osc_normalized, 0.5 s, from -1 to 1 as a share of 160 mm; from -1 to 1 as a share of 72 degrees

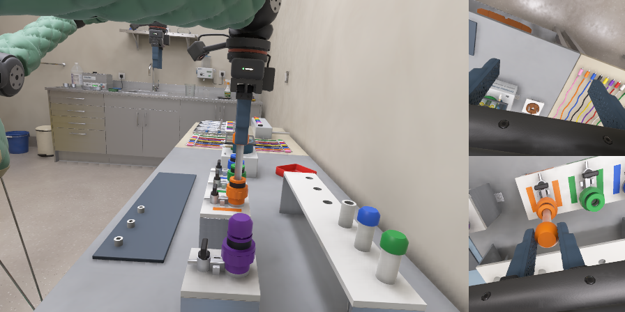R 783 -309 243, 0 0 -100, 13 99 0, 26. L 557 416 364, 0 0 -100, 0 100 0, 110. Base. Camera 701 -782 335, 15 95 -26, 99 -13 7

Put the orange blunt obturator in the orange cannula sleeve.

[-0.005, -0.002, -0.349, 0.000, 0.000, 0.000, 0.69, 0.000, 0.000, 0.000, 0.000, 0.000, 0.000, -1.00, 0.000, 0.000, 0.000]
